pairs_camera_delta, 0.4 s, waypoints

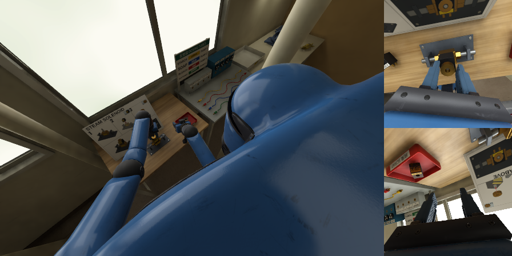R -96 -35 890, -40 -28 87, -90 29 -33, 52. L -263 58 879, 0 52 86, 92 -32 20, 37. Base. Camera 906, 0 -52 -85

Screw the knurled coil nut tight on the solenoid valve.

R: position x=+0 y=+0 z=+0 | L: position x=+1 y=+0 z=+0 rotation rx=+0.0 ry=-3.7 rz=-6.0
